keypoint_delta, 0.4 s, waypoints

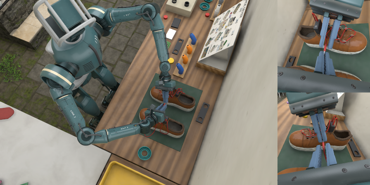R 118 1262 502, 54 44 72, 83 -42 -37, 13. L 132 1259 537, 5 71 -70, -83 42 37, 2. Base. Camera 1392, -2 90 43, 100 2 0

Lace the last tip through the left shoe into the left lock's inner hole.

R501500500511495496489505505 L500500500503499498496502501 B500500500
